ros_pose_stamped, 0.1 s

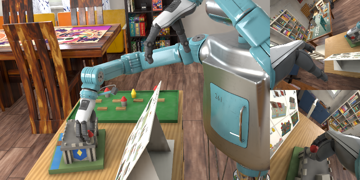R 603 -202 121, 1 1 -100, 76 65 1, 21, tips 16 26 124, 24 63 125, 6 61 125. L 433 99 475, 0 0 -100, -100 0 0, 96, tips 15 12 123, 21 -106 124, 4 -106 125. Base. Camera 859 812 734, -38 -84 -40, -89 44 -8
right_pose: {position: {x: 0.6026, y: -0.2024, z: 0.1211}, orientation: {x: 0.420, y: 0.908, z: 0.006, w: 0.004}}
right_gripper: {position: 0.0214}
right_thumb: {thumb_x: 0.0160, thumb_y: 0.0255, thumb_z: 0.1245}
right_index: {index_x: 0.0240, index_y: 0.0625, index_z: 0.1255}
right_middle: {middle_x: 0.0061, middle_y: 0.0612, middle_z: 0.1250}
left_pose: {position: {x: 0.4331, y: 0.0986, z: 0.4747}, orientation: {x: 0.707, y: -0.707, z: -0.001, w: 0.000}}
left_gripper: {position: 0.0960}
left_thumb: {thumb_x: 0.0152, thumb_y: 0.0120, thumb_z: 0.1231}
left_index: {index_x: 0.0212, index_y: -0.1057, index_z: 0.1242}
left_middle: {middle_x: 0.0041, middle_y: -0.1062, middle_z: 0.1253}
base: {forward: 0.0000, left: 0.0000, turn_left: 0.000}

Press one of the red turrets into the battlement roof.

right_pose: {position: {x: 0.6023, y: -0.2033, z: 0.1192}, orientation: {x: 0.420, y: 0.908, z: 0.005, w: 0.004}}
right_gripper: {position: 0.0063}
right_thumb: {thumb_x: 0.0160, thumb_y: 0.0295, thumb_z: 0.1245}
right_index: {index_x: 0.0240, index_y: 0.0594, index_z: 0.1254}
right_middle: {middle_x: 0.0061, middle_y: 0.0600, middle_z: 0.1248}
left_pose: {position: {x: 0.4334, y: 0.0986, z: 0.4745}, orientation: {x: 0.707, y: -0.707, z: -0.001, w: 0.000}}
base: {forward: -0.0001, left: -0.0002, turn_left: 0.000}
